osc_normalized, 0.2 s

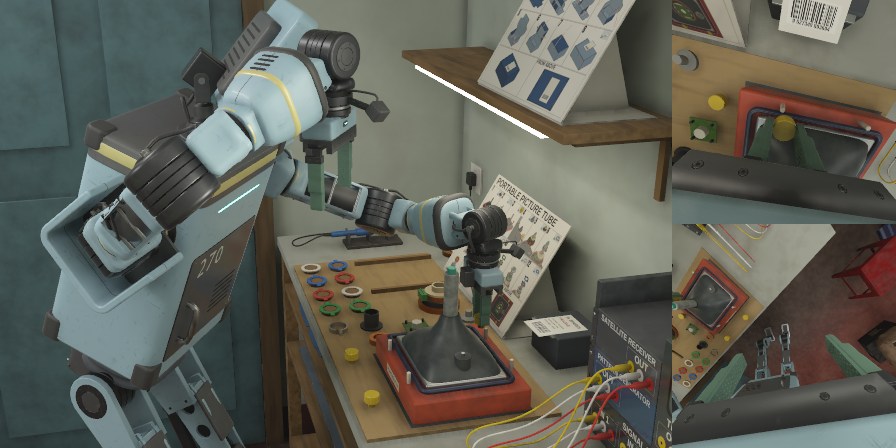R 403 -182 527, 0 0 -100, 0 -100 0, 110. L 561 284 117, 1 0 -100, 52 -85 0, 29. Base. Camera 844 -1352 926, -33 88 -34, 94 34 -2

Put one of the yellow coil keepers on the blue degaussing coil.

[0.000, 0.000, 0.000, 0.000, 0.000, 0.000, -1.00, 0.017, 0.027, -0.010, 0.000, 0.000, 0.007, 1.00, 0.000, 0.000, 0.000]
